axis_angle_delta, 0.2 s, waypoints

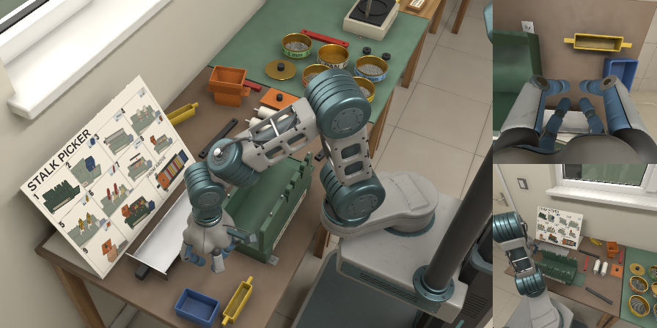R 403 342 87, 0 0 -100, 66 75 0, 30, tips 0 -25 157, 24 0 158, 0 24 157, -24 0 158. Camera 43 846 1115, 31 -58 -75, -88 -47 0

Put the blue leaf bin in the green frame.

position: -0.7 4.0 0.0; rotation: -0.02 0.00 1.00 0.5; gripper: 3.0; thumb: 0.0 0.0 0.0; index: 0.0 0.0 -0.1; middle: 0.0 0.0 0.0; ring: 0.0 0.0 -0.1
